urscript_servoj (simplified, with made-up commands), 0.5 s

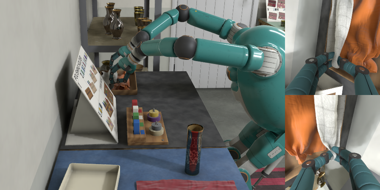R joints 132 54 -110 81 66 -55 64, 754 -192 67, 66 -17 -73, 75 18 64, 0, tips 0 -7 146, 12 6 148, -12 7 147. L joints 128 41 -98 77 -114 50 -93, 735 3 63, 66 -16 -73, -75 -17 -64, 0, tips 0 14 143, 12 1 145, -12 1 145. Torso joints 344. Base. Camera 525 1621 661, 4 -92 -38, -100 -4 1
right: servoj([2.3106, 0.9354, -1.9247, 1.4153, 1.1552, -0.9647, 1.1158])
right: rq_move(255)
right: set_thumb([0.000, -0.007, 0.146])
right: set_index([0.012, 0.006, 0.148])
right: set_middle([-0.012, 0.007, 0.147])
left: servoj([2.2352, 0.7144, -1.7133, 1.3487, -1.9821, 0.8666, -1.6317])
left: rq_move(255)
left: set_thumb([0.000, 0.014, 0.143])
left: set_index([0.012, 0.001, 0.145])
left: set_middle([-0.012, 0.001, 0.145])
set_torso([0.344])
set_base([0.000, 0.000, 0.0000])

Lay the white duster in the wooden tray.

right: servoj([2.3318, 0.9806, -1.9455, 1.5371, 1.2350, -1.0340, 1.1195])
right: set_thumb([0.000, 0.020, 0.130])
right: set_index([0.012, -0.017, 0.135])
right: set_middle([-0.012, -0.012, 0.137])
left: servoj([2.2383, 0.7441, -1.7072, 1.4599, -1.8903, 0.9210, -1.6193])
left: set_thumb([0.000, -0.006, 0.133])
left: set_index([0.012, 0.016, 0.136])
left: set_middle([-0.012, 0.018, 0.136])
